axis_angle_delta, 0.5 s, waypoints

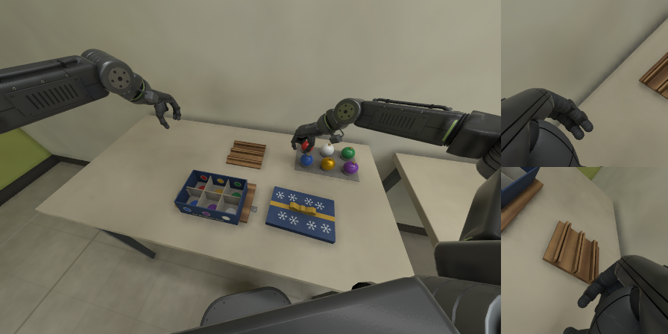R 544 -275 113, 1 1 -100, 65 76 2, 14, tips 13 20 104, 13 57 105, 5 36 62, -8 34 55, -18 33 50. L 637 150 222, 0 0 -100, -89 46 0, 38, tips 13 -14 104, 20 -64 105, 5 -64 105, -8 -34 56, -18 -33 50. Base. Camera 131 -15 527, 65 -12 -75, -18 -98 0

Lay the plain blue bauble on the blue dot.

right position: 1.6 -5.4 -2.2; rotation: -0.18 0.16 -0.97 4.6; gripper: 1.4; thumb: 0.0 0.1 0.0; index: -0.1 0.1 0.1; middle: 0.0 0.0 0.1; ring: 0.0 0.0 0.1; little: 0.0 0.0 0.1
left position: 0.0 0.0 0.0; gripper: 3.7; thumb: 0.0 0.0 0.0; index: 0.0 0.0 0.0; middle: 0.0 0.1 0.0; ring: 0.0 0.0 0.0; little: -0.1 0.0 0.0
base: 0.0 0.0 0.0
